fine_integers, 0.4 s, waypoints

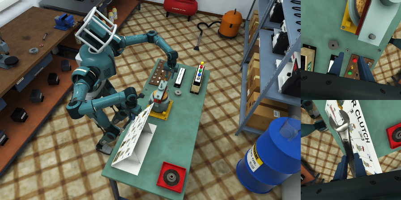R 430 -346 1101, 0 0 -100, 98 -20 0, 17. L 532 196 998, -1 0 -100, -100 -9 1, 35. Base. Camera 737 -1047 2150, -18 63 -76, 95 32 4
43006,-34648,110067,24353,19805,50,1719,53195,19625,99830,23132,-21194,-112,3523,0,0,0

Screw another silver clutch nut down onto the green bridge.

43027,-34646,110145,24349,19801,43,0,52975,26076,86392,26633,-16661,-102,3523,1,11,2
